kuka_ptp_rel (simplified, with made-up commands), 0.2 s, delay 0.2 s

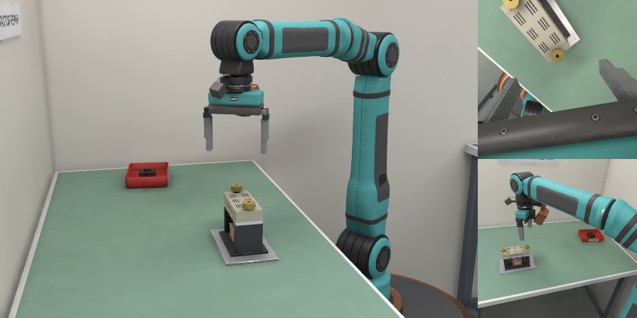R joints -38 -4 93 0 91 149, 492 343 1069, 0 0 -100, 94 -35 0, 110. Camera 649 1530 1359, -13 -96 -26, -99 14 0

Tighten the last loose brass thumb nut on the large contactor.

END
